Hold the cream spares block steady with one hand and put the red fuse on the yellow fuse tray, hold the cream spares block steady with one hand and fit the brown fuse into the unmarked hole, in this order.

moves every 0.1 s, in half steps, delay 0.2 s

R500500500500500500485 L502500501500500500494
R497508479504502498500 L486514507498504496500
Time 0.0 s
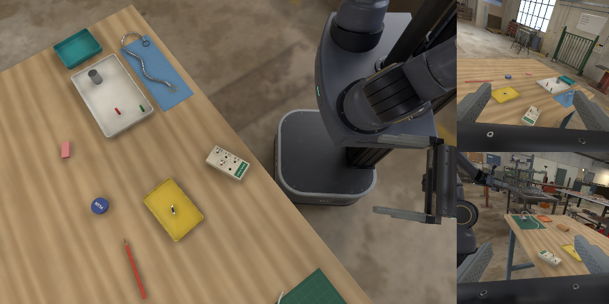C567 R506625415516507402405475482110e563581483 L555624290402507518517479596110e627577343

R490522446509508496466 L462538518492508490486
R482534420513512494500 L442558524488512485500
R479542406516514494465 L432568528485514483479
R479544403519514493500 L430572531486516481500
R480542404519514493475 L432572532486516481471
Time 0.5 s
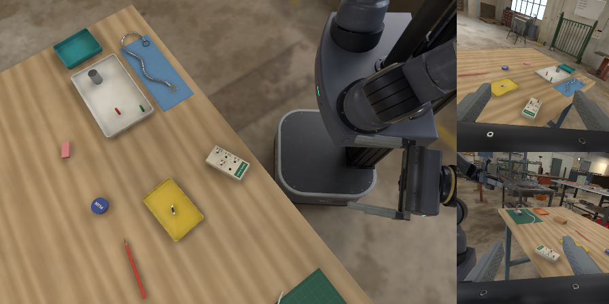C567 R503631403511514402403479486071e561581480 L546633294404516524522484596110e624576339

R480542402517516492500 L430572531486514481500
R480544402517516492478 L430572531486514481481
R479544403519516493500 L430572531486516481500
R479542406519516493500 L434568529485514483500
R480544404519516493500 L433570531483514482500
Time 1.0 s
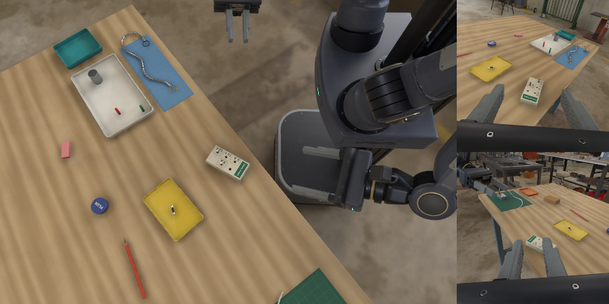C567 R497643376500529404401488496022e552582471 L526653302413536534534492594076e609573325

R480544404517516492500 L434572529484514480500
R480542404517516492500 L439576528486514481500
R479542406518516495500 L445580527485514483500
R482542405518514495500 L456578524486514484500
R483544408517514492500 L468570520488512485500
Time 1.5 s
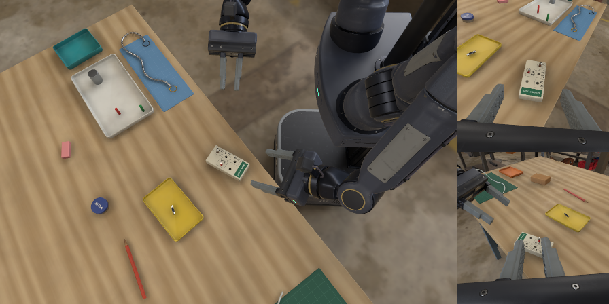C567 R491655350490545411400495508022e541585454 L508674310427555540546498589076e580573316

R482550413517516492500 L482546513492508490500
R482560420518516495500 L496518507
R485566434517514496500
R488568452515512495500
R493548474509510496500
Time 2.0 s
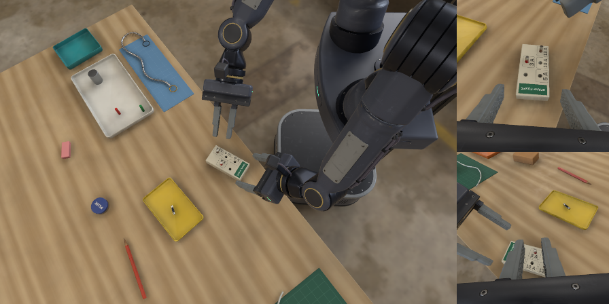C567 R486671325482561423402499521022e539592420 L502687313435564541553500585076e559578316

R498520492
hold
hold
hold
hold
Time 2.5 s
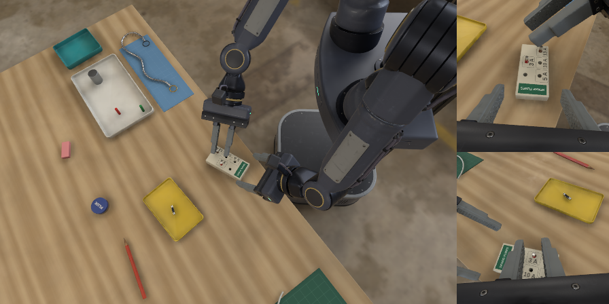C567 R485678321480564426403500526022e539595413 L502687313435564541553500585076e559577316

hold
R503498502 L503496502
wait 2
R503498502
hold
R502502501 L498502503
R500522493 L490520508
R499540487 L484538514
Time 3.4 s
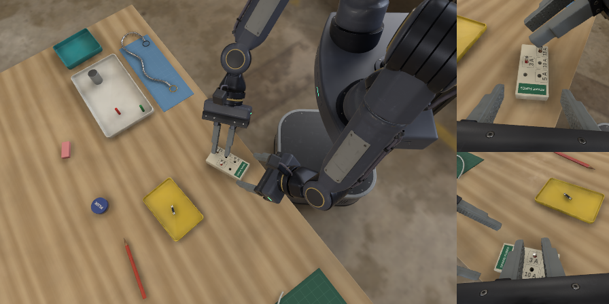C567 R485678321480564426403500526022e539595413 L502687314435564541553500585076e559578316

R498544489 L481542514
R499534494498500499500 L484534514499498502464
R503526499 L493518507
R503520502
R503514502
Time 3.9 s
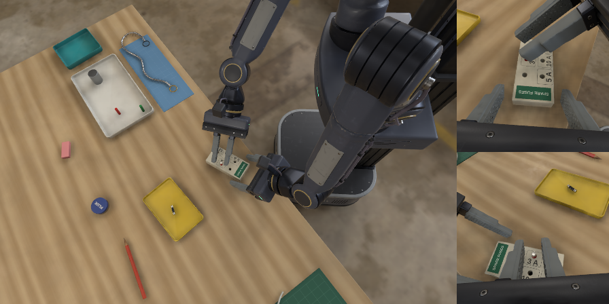C567 R484688318481564426403500526022e535601411 L497696316435564540552500585076e548583315

R502508501
R501504503
hold
hold
R503496502500500500478
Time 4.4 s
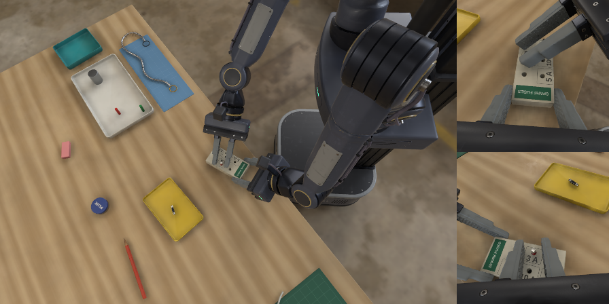C567 R484691318481564426403500526022e532604412 L497696316434564540552500585054e547584315

hold
R502498501
hold
hold
hold
hold
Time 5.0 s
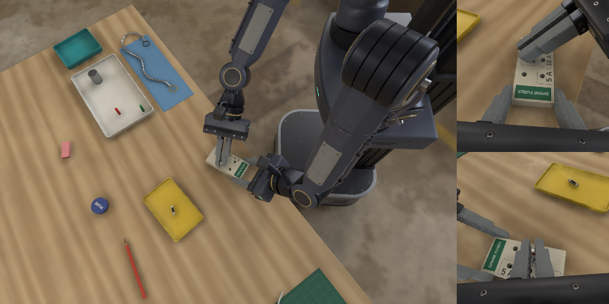C567 R484691318481564426403501526005e532604412 L497696316435564540552500585054e547584315

hold
R503484502
R502470501
R500460500
R493458496500502500500
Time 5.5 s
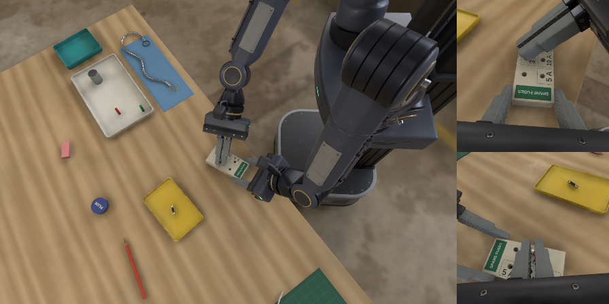C567 R484688318481564426403501526005e534602412 L497696316435564540552500585054e547584315

R471456486500512500500
R448462474500522500500
R433478467502530501500
R426492464501536503500
R424500463499538502500
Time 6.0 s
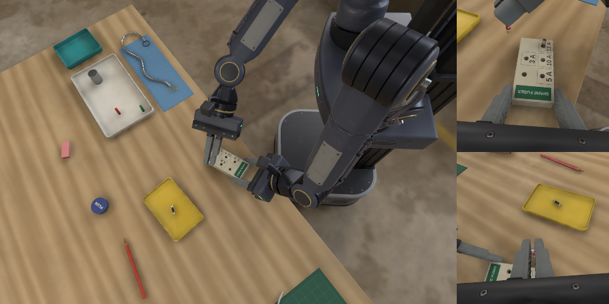C567 R476679314473565429407501536005e540600405 L497696316435564540552500585054e547584315

R421504464499538502500
R426514467499536502500
R437526469499532502500
R461540480498522503500
R482546491
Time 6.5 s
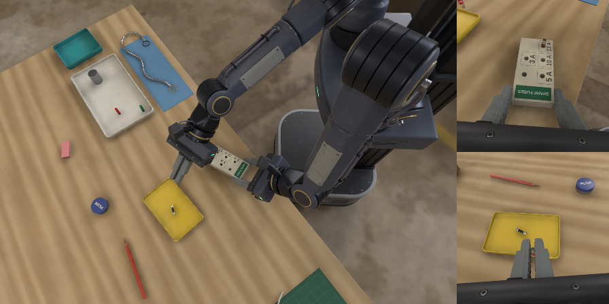C567 R453682303449565443426500567005e545626382 L497696316435564540552500585054e547584315

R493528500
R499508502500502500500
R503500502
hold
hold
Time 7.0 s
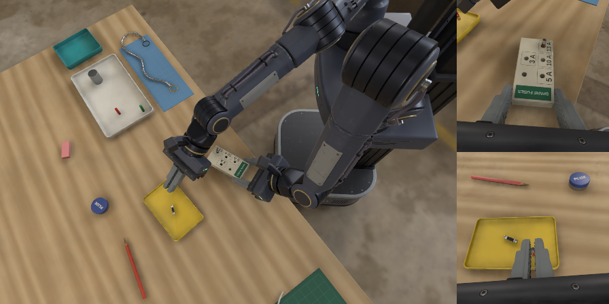C567 R451688302446564445429500570005e544633380 L497696316434564540552500585054e547584315

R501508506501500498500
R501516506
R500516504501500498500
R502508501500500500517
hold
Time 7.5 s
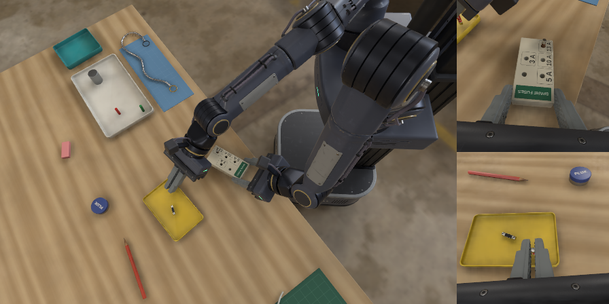C567 R451691302447565446429500570005e543635380 L497696316435564540552500585054e547584315

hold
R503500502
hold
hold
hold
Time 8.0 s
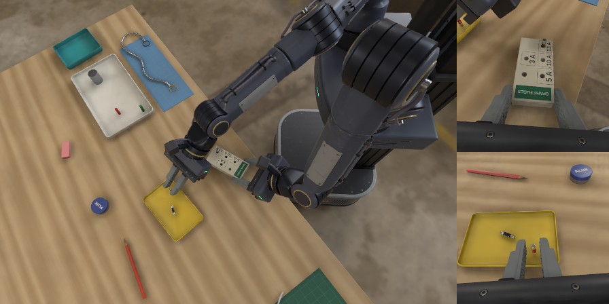C567 R451692302447565446429500570022e543636380 L497696316435564540552500585054e547584315

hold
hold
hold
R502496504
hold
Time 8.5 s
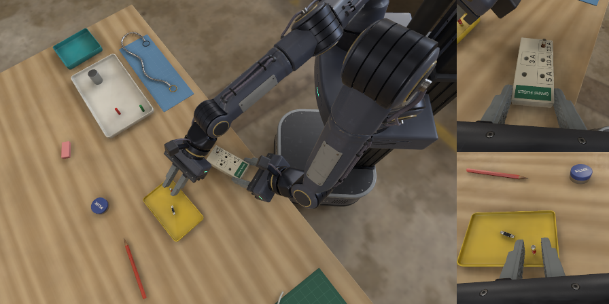C567 R451692302447565446429500570022e543636380 L497696316435564540552500585054e547584315

hold
hold
R502478504
R504458505500498500500
R511442509500492500500
R519438515500484500500
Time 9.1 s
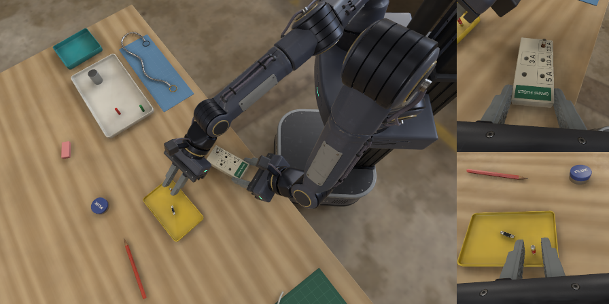C567 R451689302447565446429500570022e544633380 L497696316435564540552500585054e547584315

R534448529500476500500
R548466543500470500500
R558486547498466499500
R560498548498466499500e481434566
R562504552500466500500
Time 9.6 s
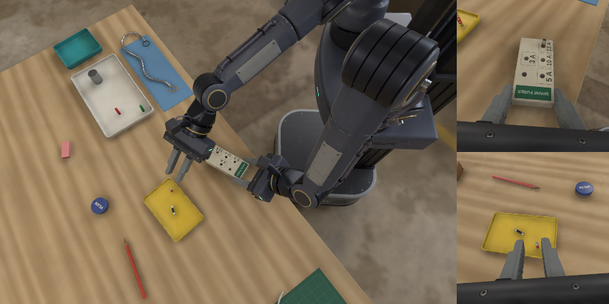C567 R459677309458565436416500555022e543611392 L497696316435564540552500585054e547584315

R563504550500466500500
R562506552500464500500
R558512551500466500500
R552524545498476499500
R539534535498488499500
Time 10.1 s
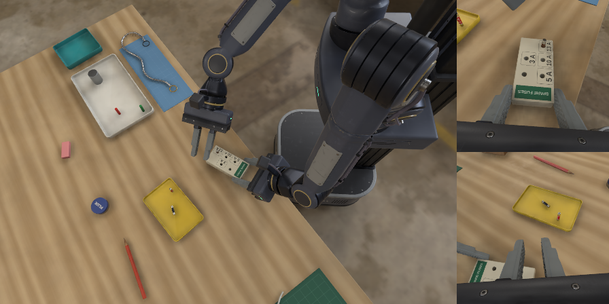C567 R475678322480564426403499526022e538599410 L497696316434564540552500585054e547584315

R520536520
R508528510501498498500
R502516504
hold
hold
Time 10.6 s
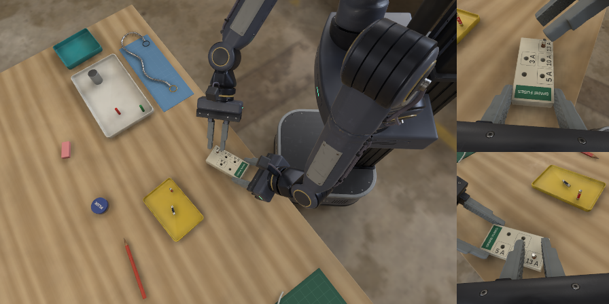C567 R482686328487564424401500517022e533600416 L497696316435564540552500585054e547584314

hold
R501506503
R502514501
R502518501
R502516501
hold
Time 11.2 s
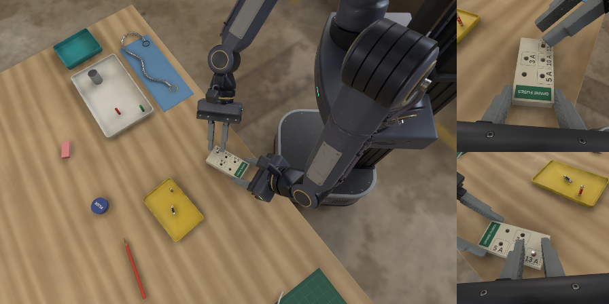C567 R482689328487564425401500517022e532602416 L497696316434564540552500585054e547584315

hold
hold
R502498501500500500478
hold
hold
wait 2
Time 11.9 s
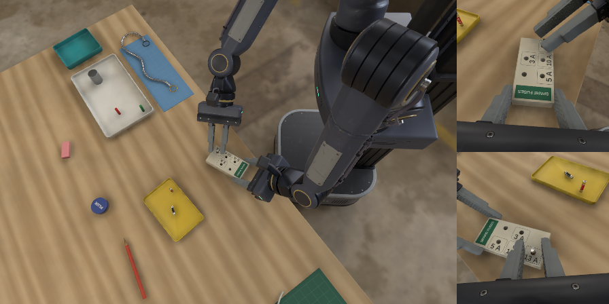C567 R482690327487564425401501517022e531603416 L497696316435564540552500585054e547584315

hold
hold
hold
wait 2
R502482504
R504466500
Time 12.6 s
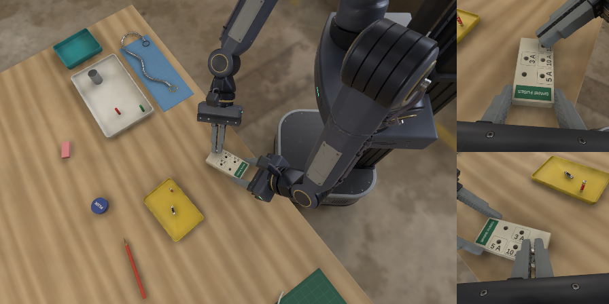C567 R482690327487564425401501517004e531603416 L497696316434564540552500585054e547584315

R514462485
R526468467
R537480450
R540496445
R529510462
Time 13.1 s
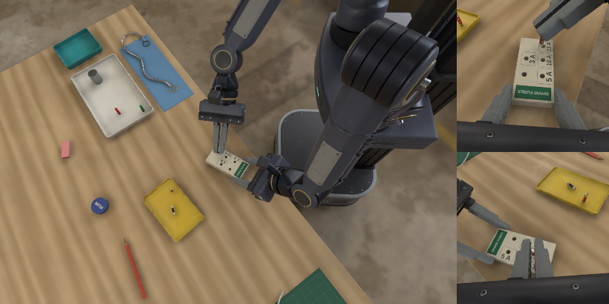C567 R485683322487564425401501517004e537598411 L497696316435564540552500585054e547584315

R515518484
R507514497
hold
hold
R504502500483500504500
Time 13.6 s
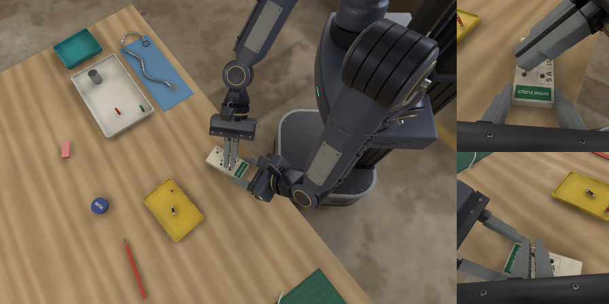C567 R490686315487564425401500517005e538601408 L497696316434564540552500585054e547584315

R502502501472500506500
R498498506478500505500
R501496503492500502500
hold
hold
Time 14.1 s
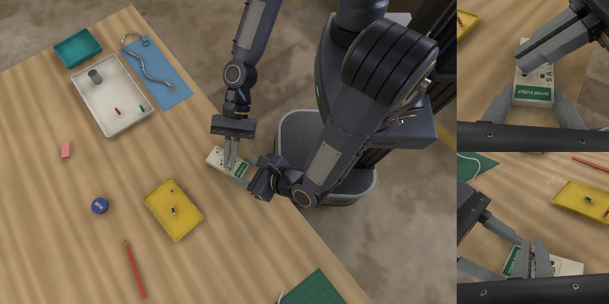C567 R490687315485554417401500517005e526607421 L497696316435564540552500585054e547584315

hold
hold
hold
hold
R502500504
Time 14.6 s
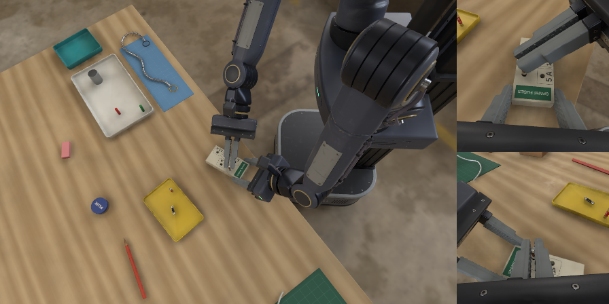C567 R490686315485553417401500517005e525608421 L497696316435564540552500585054e547584315

hold
hold
R502498501
hold
R503498502
hold
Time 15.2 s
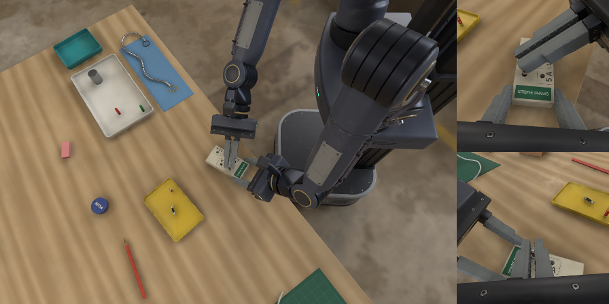C567 R490687315485553417402500517005e525608421 L497696316434564540552500585054e547584315

R502500504
R502504504
R503506502
R502504501
hold
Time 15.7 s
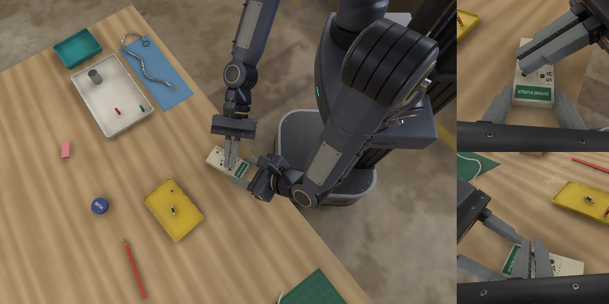C567 R490687315485553417402500517005e525608421 L497696316434564540552500585054e547584315

hold
R502500501
R502496501
hold
R503500502
R503504502
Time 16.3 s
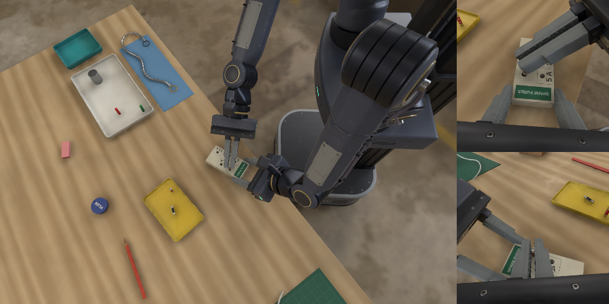C567 R490687315485553417401500517005e525608421 L497696316434564540552500585054e547584314

R503504502
hold
R502506501
hold
hold
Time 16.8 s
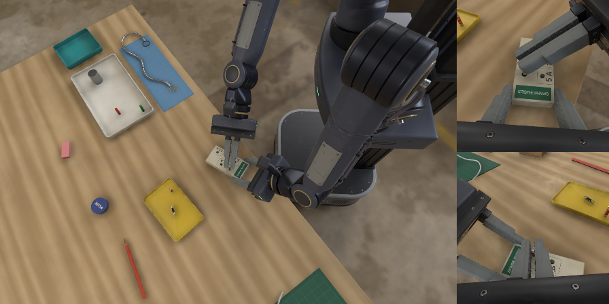C567 R490687315485553416402500517005e524609422 L497696316434564540552500585054e547584314

R503500502
R502494501
R502496501
R503500502
R503504502
R502504501
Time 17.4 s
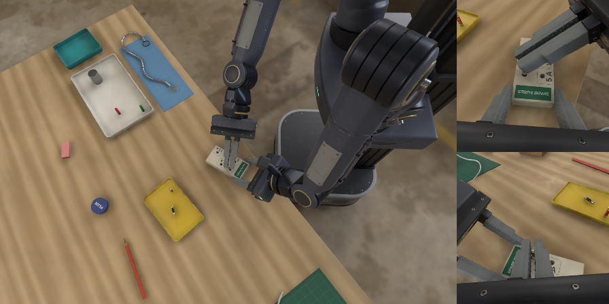C567 R490687315485553417401500517005e525608421 L497696316435564540552500585054e547584315

hold
R502502504
hold
hold
R502504501
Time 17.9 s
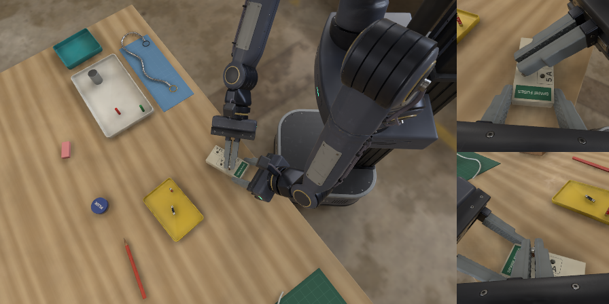C567 R490688315485553417401500517005e524609422 L497696316435564540552500585054e547584315

R502510501
R502510501
R501508503
hold
hold
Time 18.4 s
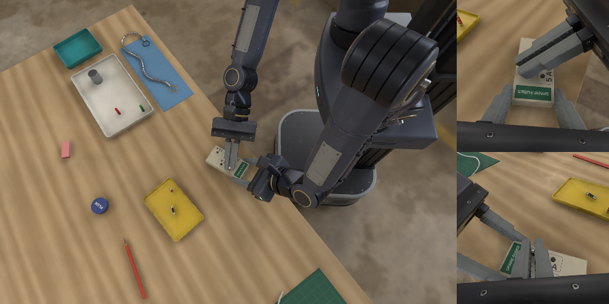C567 R490690315486553417401500517005e523611422 L497696316434564540552500585054e547584315

R501500503500500500517
hold
R501498503
R501496503
R504480500
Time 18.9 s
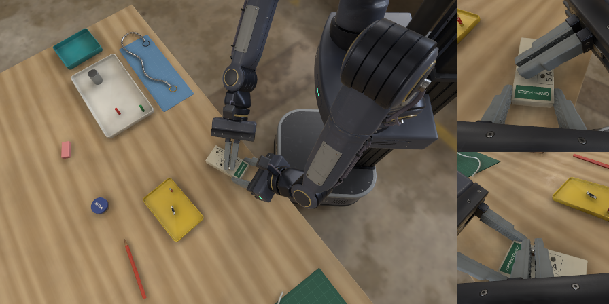C567 R490690315486553416401500517008e523612422 L497696316434564540552500585054e547584314

R505464503 L503498502500500500523
R505452510
R506450520500500500513
R507450530 L501498503
R510454537500500500514
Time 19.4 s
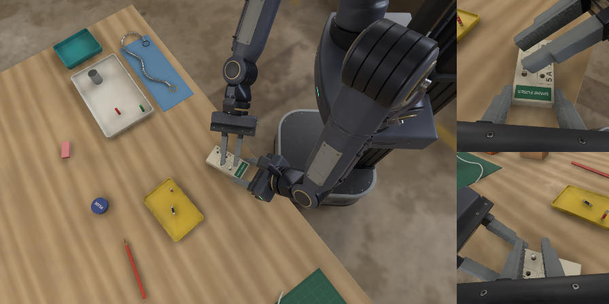C567 R490683316486553416401500517028e527606421 L497696316435564540552500585056e547584314

R509456541
R508460543500500500511 L504494500
R510462544 L517474492
R510468540 L531452484
R507478526 L544432476
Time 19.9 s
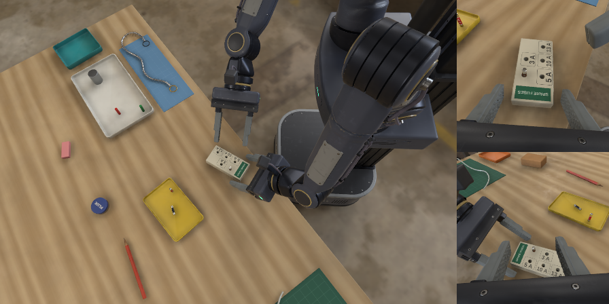C567 R492670328485553416402500517059e534593431 L498694316435564540552500585077e550582315

L549424472
L546424473
L541434476
L526460486
L509486496
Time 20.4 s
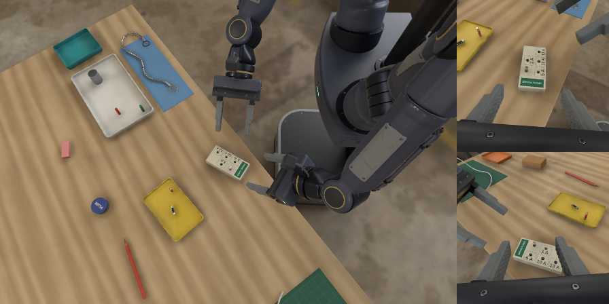C567 R493668331486553417401500517059e536590433 L509677309434564540552500585077e573573316

hold
L501498503
hold
hold
R504498500
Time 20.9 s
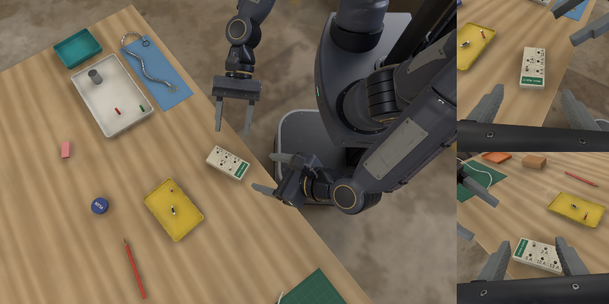C567 R493668331486553417401500517059e536590433 L511673308435564540552500585077e582572317

hold
hold
hold
hold
hold
hold
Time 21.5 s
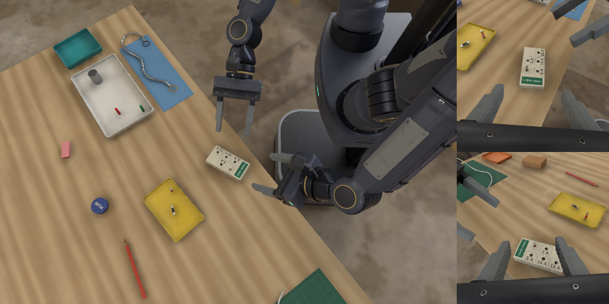C567 R493668331486553417401500517059e536590433 L511673308435564540552500585077e582572317

hold
hold
hold
hold
hold
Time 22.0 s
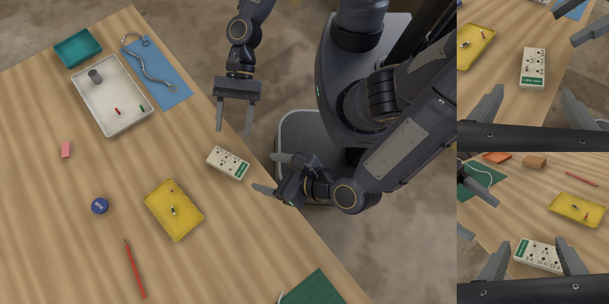C567 R493668331486553417401500517059e536590433 L511673308435564540552500585077e582572317

done
